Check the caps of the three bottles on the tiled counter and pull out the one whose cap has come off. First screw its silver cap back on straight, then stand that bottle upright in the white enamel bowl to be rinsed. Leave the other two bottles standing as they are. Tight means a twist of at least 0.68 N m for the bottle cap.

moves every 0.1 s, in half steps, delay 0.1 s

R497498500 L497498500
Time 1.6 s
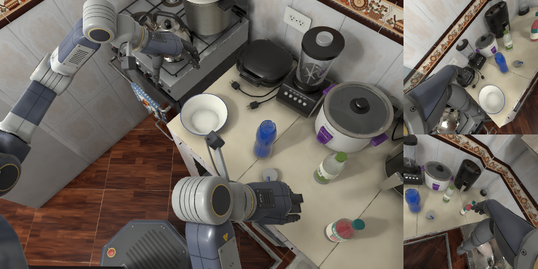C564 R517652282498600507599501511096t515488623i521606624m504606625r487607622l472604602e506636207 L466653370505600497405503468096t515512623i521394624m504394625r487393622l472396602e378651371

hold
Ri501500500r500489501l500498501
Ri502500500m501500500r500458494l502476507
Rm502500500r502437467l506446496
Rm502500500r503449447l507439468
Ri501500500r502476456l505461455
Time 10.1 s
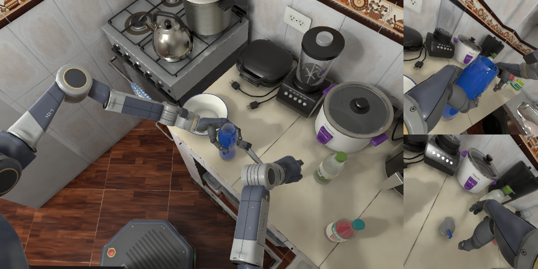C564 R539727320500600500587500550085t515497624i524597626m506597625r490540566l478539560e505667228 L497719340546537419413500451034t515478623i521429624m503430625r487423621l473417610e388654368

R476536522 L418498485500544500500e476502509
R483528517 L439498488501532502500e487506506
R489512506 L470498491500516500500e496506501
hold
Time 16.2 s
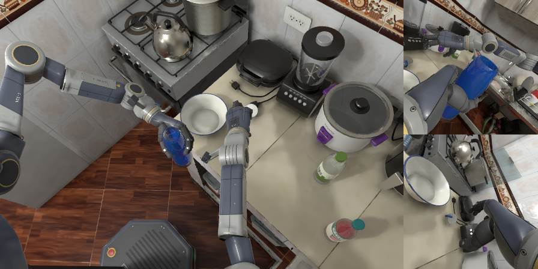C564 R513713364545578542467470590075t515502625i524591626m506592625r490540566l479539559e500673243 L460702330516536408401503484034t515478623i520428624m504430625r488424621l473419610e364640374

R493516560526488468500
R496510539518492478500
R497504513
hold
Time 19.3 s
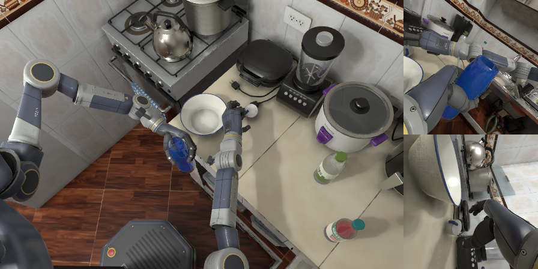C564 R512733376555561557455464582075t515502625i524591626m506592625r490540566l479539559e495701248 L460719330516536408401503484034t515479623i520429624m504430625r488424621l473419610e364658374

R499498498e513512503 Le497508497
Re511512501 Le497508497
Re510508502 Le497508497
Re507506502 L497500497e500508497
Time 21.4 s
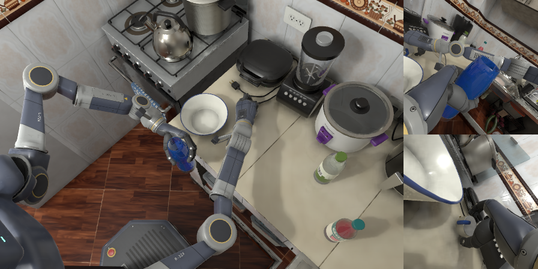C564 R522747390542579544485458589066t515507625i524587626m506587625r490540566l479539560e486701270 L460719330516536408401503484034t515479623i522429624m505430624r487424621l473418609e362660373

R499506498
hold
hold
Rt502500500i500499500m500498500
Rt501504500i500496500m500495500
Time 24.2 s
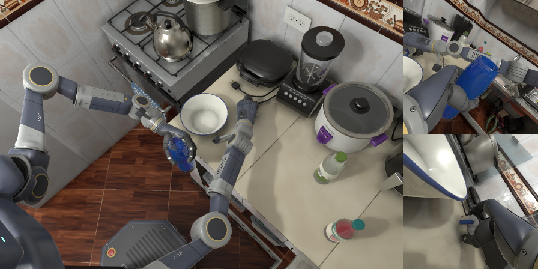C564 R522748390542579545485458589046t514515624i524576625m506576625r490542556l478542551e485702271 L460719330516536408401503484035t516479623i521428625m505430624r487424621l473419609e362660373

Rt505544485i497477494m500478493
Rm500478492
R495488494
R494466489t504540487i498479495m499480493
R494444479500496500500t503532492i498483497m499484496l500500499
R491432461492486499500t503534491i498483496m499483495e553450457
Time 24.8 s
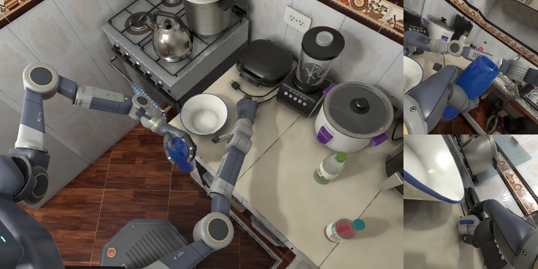C564 R522743390542579545484458589045t514515624i524576625m506576625r490543556l478542551e490696268 L460719330516536408401503484035t516479623i521428625m505430624r487424621l473419609e362660373

R491424445484476500500m500483495e551454448 L505498496
R492420434479468499500t504536490i498481496m500482495 L523498494500504500500
R491418429476460499500t504540487i497479495m500480493l500500501 L544500490500506500500
R493418428473456499500t505544485i497477494m500478492 L557502487500508500500
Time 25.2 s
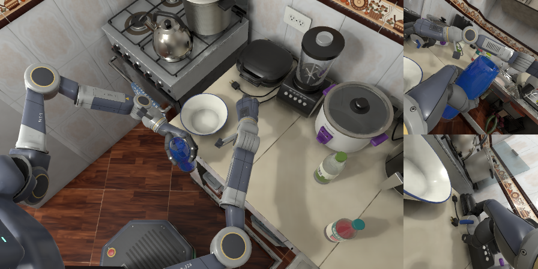C564 R521727378535584542466470589046t514515624i524576625m506576625r490543556l478542550e500687256 L464719329514536408401503486035t516479623i521428625m505430624r487424621l473419609e368662373

R490418428473454499500 L565500488500510500500
R489418429474454500500 L570500487500510500500
R490418428473456502500l501500500e499438511 L572500487500510500500
R489418429473454499500e491430523 L572500487500508500500
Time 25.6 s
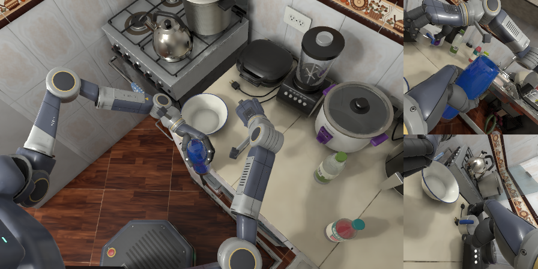C564 R519711362524591534438488577045t514515624i524576625m507576625r490543556l477542551e502676254 L479720327507536407400503494035t516479623i521428625m505430624r487424621l473419609e385666369

R481420430476452499500 L568500486500508500500
R464430431482450500500 L557502487500508500500
R446440433489448499500 L542500491
R434450435494446499500 L520498496500502500500
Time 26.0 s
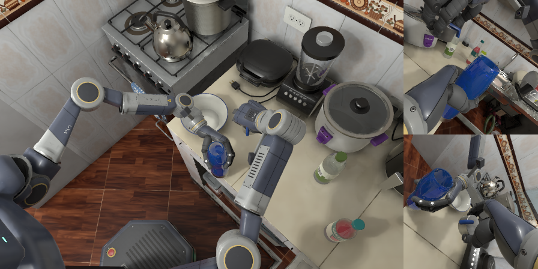C564 R514695346515596525414500552045t514515624i524576625m507576625r490543556l478542551e502665255 L493720325500535406400502501035t516479623i521428625m505430624r487424621l473419609e399671363

R427454439498444501500e502484493
R426458441500444503500e501484492
R433468446500450503500 L497498500
R454496463500466503500
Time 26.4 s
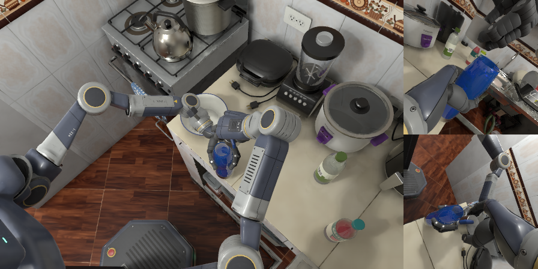C564 R499686333505596528401501514045t514515624i524576625m507576625r490543556l478542551e503663251 L495720324500535406400502501035t516479623i521428625m505430624r487424621l473419609e400671362

R474520480500480503500
R486516493
Rt505536490i497481496m499482495
Rt504532491i498483496m499484495
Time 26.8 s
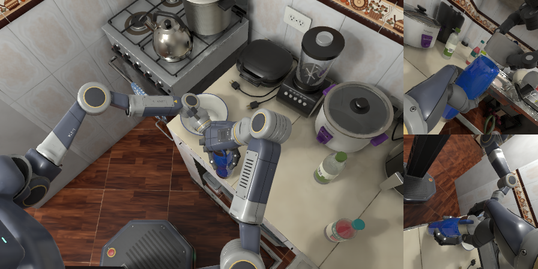C564 R494689329501596528400500501045t514515624i524576625m507576625r490543556l478542551e504666250 L495720324500535406400502501035t516479623i521428625m505430624r487424621l473419609e400671362

hold
hold
hold
R497498500t503536490i497481496m500483495
Rt504540487i497479495m500481494 L496498498
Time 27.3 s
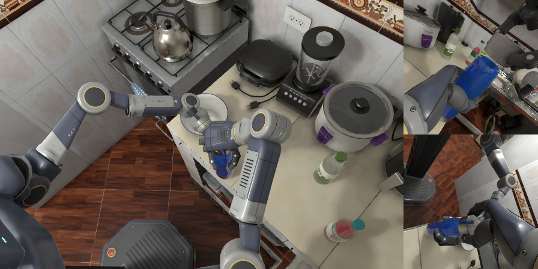C564 R494688329500596528400500501046t515515624i524576625m506576625r490543556l478542551e503666250 L495720324500535406400502501035t516479623i521428625m505430624r487424621l473419609e400671362

Rt504544485i497477494m500479493
R496498498
Rm500478493
Rt504543485m500479493
R497504500t503535490i498482496m500483495l500500499
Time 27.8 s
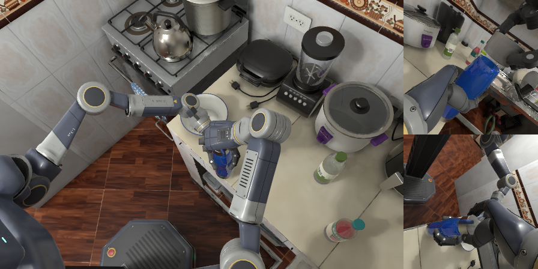C564 R494688329500596528400500501045t515515624i523576625m506576625r490543556l478542551e503666250 L495720324500535406400502501035t516479623i521428625m505430624r487424621l473419609e400671362

R495514504t502532491i498483496m500485495 Lt502464489i499520495m499515493r501507498l499501500
R495518504
R497516500t502533492l501500500
R499508498t503534491m500484495
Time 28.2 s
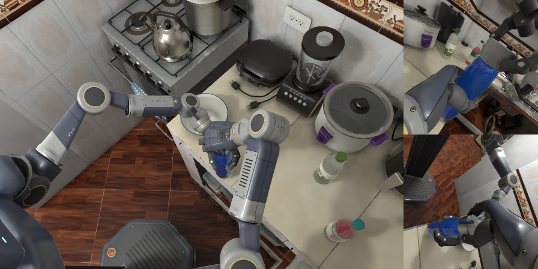C564 R494692330500596528400500501046t514515624i523576625m506576625r490543556l478542550e504668250 L495720324500535406400502501034t515479623i521429624m503431624r488425620l472419609e400671362

Rt503538489i498481496m500482495 Li500518496r501506499l500502500
R496498498500514500500t504542486i498478494m500480493l500500501 L497498500502492499500
R494500499500534500500t504545485i498477494m500478493e512498467 L497498500502484499500
R494500499502548499500 L500496500500474500500
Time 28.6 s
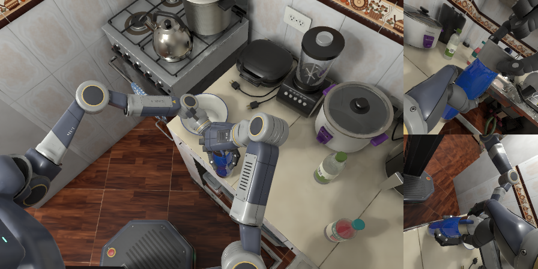C564 R494692330504596527401500513045t514515624i524576625m506576625r490543556l478542551e505668246 L495721325506536407400503495034t515479623i521429624m503431624r488425620l472420609e397670364

R496498498502558499500 L502496499499464498500
R496498498500564500500 L502496499500454497500
R496498501500564500500e507486448 L500498500500450500500
R496498501501564502500 L501498502500448500500
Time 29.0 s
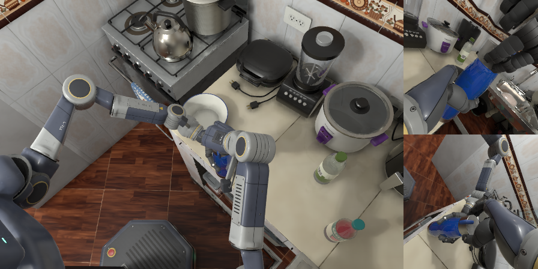C564 R494692330516596523418501557045t513515624i524575625m506576625r490543556l478542551e508667234 L497720325536535413407503463034t515479623i521429624m503431624r488425620l472420609e385672370

R496500501501562502500 L502500499500446500500
R496500501500558500500t505541487i497479495m500480493e497464474 L499500498501446502500
R496500501500556500500t506543486i497478495m500479493 L501498502503446500500e459684453
R498500501500556500500t505540487i497479495m500480493e495472494 L501498504502444499500
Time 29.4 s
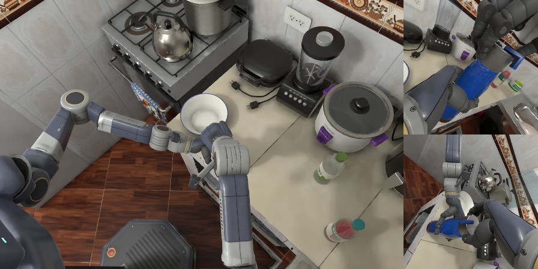C564 R494692330524596513452500588045t514515624i524576625m507576625r490543556l478542551e507658227 L499720326567535435430503429034t515479623i521429624m503431624r488425620l472420609e372704367

R498500501500560500500t504534491i498483496m500484495e499496511 L501498504500440500500e514648403
R498500501500564500500t505538488i497481495m499482494e498496523 L504498505500436500500e538606404
R498500501500564500500t505542486i497478494m499480493e495492532 L503500503502434499500
R498500501500564500500t506545484i497477494m499478492 L500500503502436499500
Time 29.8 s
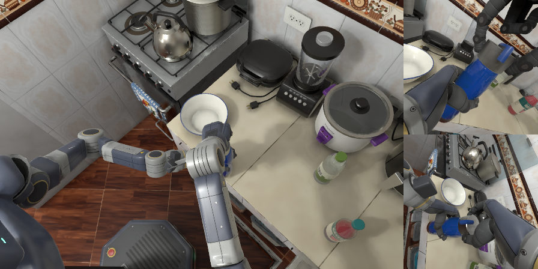C564 R494692330528596501497500600046t514515624i524576625m506576625r490543556l478542551e506656231 L500721329589536473470502405034t515479623i521429624m503431624r488425620l472420609e379729347

R498498504500566500500e490486547 L498498501502438499500e578510447
R498498504502566499500t505540487i498479495m500481494 L500496500502440499500
R498500501500564500500t504536490i498482496m500483495 L502496499502446499500
R500498500500564500500t504540488i497479495m500481494 L500496497502450499500
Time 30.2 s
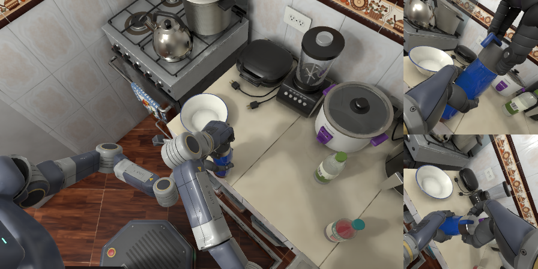C564 R494692331525596488545500589046t515515624i524576625m506576625r490543556l478542551e503652242 L500721332592536515515502401034t515479623i521429624m503431624r488425620l472420609e395730336

R498498501500564500500t505544485i497477494m500479493 L500496497502454499500
R498498501500560500500t505545484 L500496497502462499500
R498500501500554500500 L499496498502472499500e536486465
R498500501499548498500t504540488i498479495m500481494e474490547 L499496498500482500500
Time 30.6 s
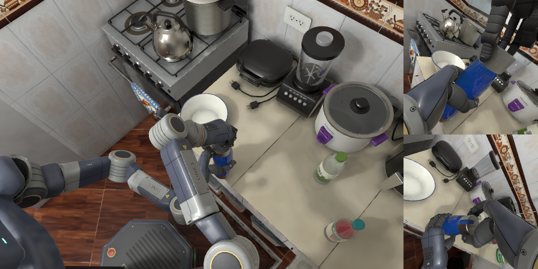C564 R494692330516596479580500560045t514515624i524576625m506576625r490543556l478542551e498649254 L499721334584535541543503410034t515479623i521429624m503431624r488425620l472420609e407726327

R497500500499542498500t503534491i498482496m500484495e473484540
R497498500500536500500t504538488i497480495m500482494 L497496497
R497500500500530500500t504534491i497483496m499484495
R500502500500524500500t504533491
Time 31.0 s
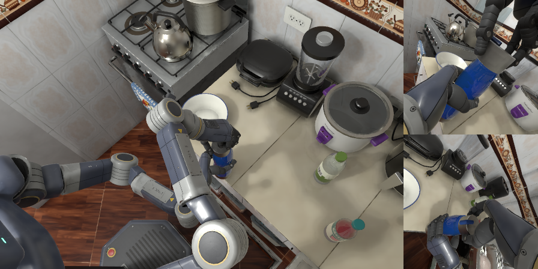C564 R494692330509596475594500534046t514515624i524576625m507576625r490543556l478542551e493647261 L499720333583535544546503411034t515479623i521429624m503431624r488425620l472420609e408725326

R500500500500514500500t505534491 L499498498
Rt505538489i498480496m500481494
Rt504534491i498482496m501483495
Rt504533491i498483496m501484495
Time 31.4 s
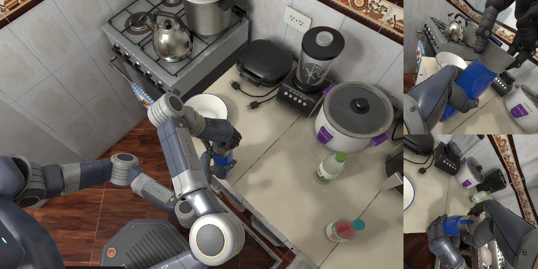C564 R494692331508596474596500528046t514515624i524576625m506576625r490543556l478542551e492647263 L499721333583535544546503411034t515479623i521429624m503431624r488425620l472420609e408725326

R496498498
R497492500
R497488500
R497490500
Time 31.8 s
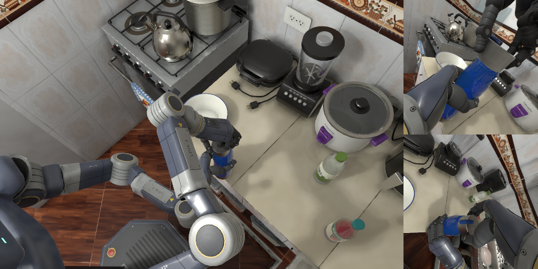C564 R494691331508596474596500528046t515515624i524576625m507576625r490543556l478542551e492647263 L499720333583535544546503411034t515479623i521429624m503431624r488425620l472420609e408725326

hold
hold
R496492498500478500500 L499498498500514500500m502515493r499505499
R494486499500456500500 L499498498500532500500
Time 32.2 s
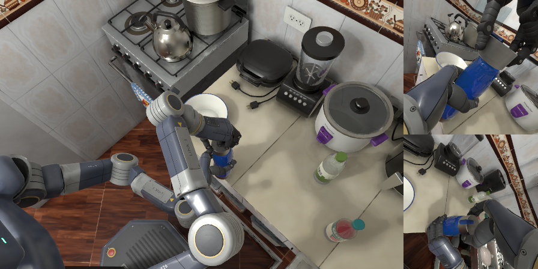C564 R494690331509596474594500535046t515515624i524576625m507576625r490543556l478542551e493647261 L500720333584535540542503409034t515479623i521429624m503431624r488425620l472420609e406726327

R494486499502444499500e528514459 L497500497500540500500
R493492498502436499500t503535491i498482496m499483495e534520449 L499500496500546500500
R495496497500430500500t503539488i498480495m499481494e534520441 L499498496500552500500
R496498495500424500500t504543486i497478494m499479493 L499498496500554500500
